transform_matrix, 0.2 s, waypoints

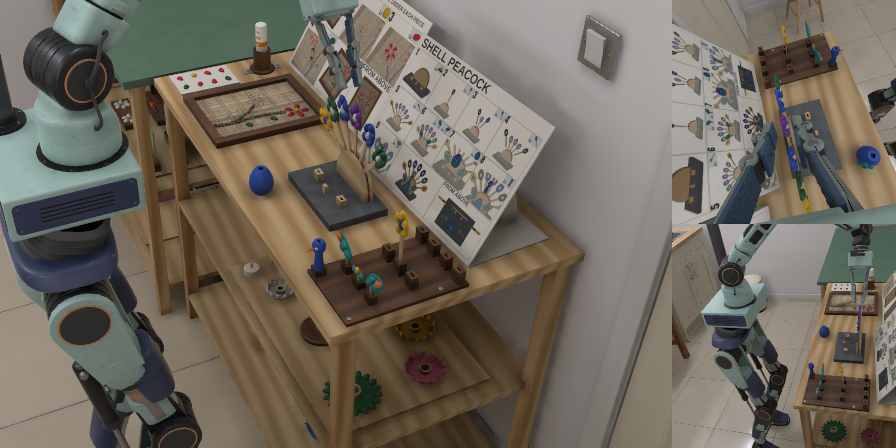R 549 43 247, 1 -60 -80, -100 0 -1, 23. Base. Camera -171 -1305 1066, 37 70 -61, 89 -45 2
matrix: -0.005 -1.000 0.008 0.549 -0.803 -0.001 -0.595 0.043 0.595 -0.009 -0.803 0.247; gripper: 0.023
base: 0.000 0.000 0.000

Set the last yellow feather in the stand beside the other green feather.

matrix: -0.008 -1.000 0.002 0.547 -0.858 0.006 -0.513 -0.008 0.513 -0.005 -0.858 0.251
